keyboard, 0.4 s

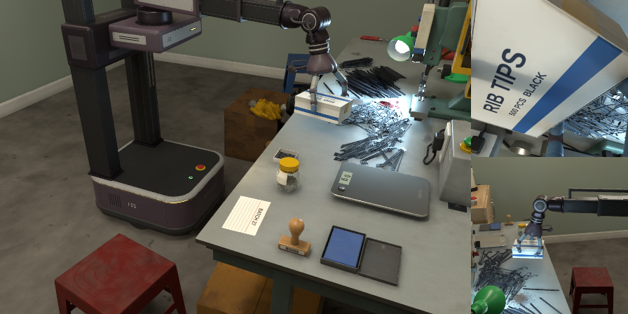R 288 490 1201, 20 96 -17, 60 2 80, 103, tips 0 -78 146, 39 31 147, -38 32 147. Camera 1302, 0 50 86, 100 -1 0

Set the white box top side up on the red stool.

> a53 s18 e3 x15
